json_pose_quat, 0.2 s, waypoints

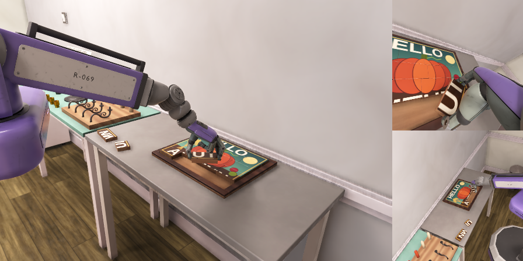R 589 118 808, 0 0 -100, 92 -40 0, 81, tips 16 -2 122, 24 95 122, 7 94 123, -8 29 64, -17 31 56. Base. Camera 230 -632 1258, 36 84 -40, 92 -39 2
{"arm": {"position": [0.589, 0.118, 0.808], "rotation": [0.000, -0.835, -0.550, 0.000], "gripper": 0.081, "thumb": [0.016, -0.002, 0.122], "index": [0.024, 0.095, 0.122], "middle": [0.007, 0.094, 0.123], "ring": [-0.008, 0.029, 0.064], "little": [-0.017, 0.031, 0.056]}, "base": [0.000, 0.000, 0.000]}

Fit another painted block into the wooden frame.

{"arm": {"position": [0.574, 0.152, 0.807], "rotation": [0.001, -0.912, -0.410, 0.001], "gripper": 0.066, "thumb": [0.016, 0.014, 0.122], "index": [0.023, 0.090, 0.123], "middle": [0.007, 0.085, 0.123], "ring": [-0.008, 0.029, 0.063], "little": [-0.017, 0.031, 0.057]}}
